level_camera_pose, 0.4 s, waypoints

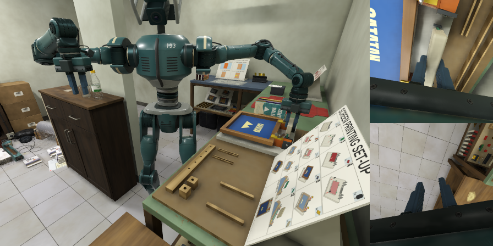R -399 157 639, 0 100 -1, 100 0 -9, 29. L 494 348 724, 0 100 0, 82 -1 -57, 19. Base. Camera 450, 0 42 91, 100 1 0
R400539410500600499600500491029 L624587431500600500582499443019 B500500500

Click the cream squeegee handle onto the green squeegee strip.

L624588431500600500582499443000
